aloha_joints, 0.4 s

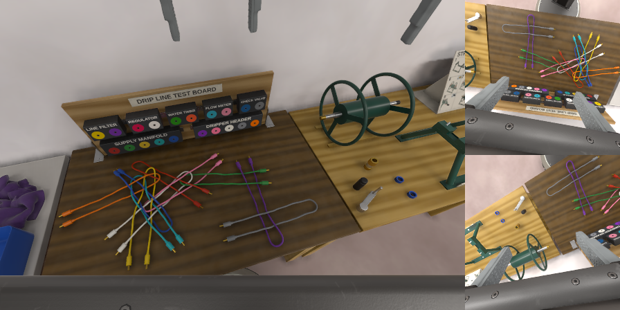R joints 152 29 -142 88 -84 51 126, 496 -371 565, 0 0 -100, 0 100 0, 110. L joints 158 -4 -137 89 -28 69 -156, 464 27 591, -1 -4 -100, -16 99 -3, 110. Torso joints 860. Base. Head 0 54. Camera 123 0 725, 58 0 -81, 0 -100 0
[2.765, -0.068, -2.398, 1.550, -0.492, 1.212, -2.724, 1.00, 2.654, 0.507, -2.472, 1.528, -1.462, 0.888, 2.205, 1.00, 0.860, 0.000, 0.000, 0.000, -0.001, 0.948]

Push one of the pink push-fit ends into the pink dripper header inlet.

[2.667, 0.004, -2.345, 1.602, -0.502, 1.092, -2.381, 1.00, 2.654, 0.506, -2.473, 1.527, -1.462, 0.889, 2.204, 1.00, 0.859, 0.000, 0.000, 0.000, -0.001, 0.947]
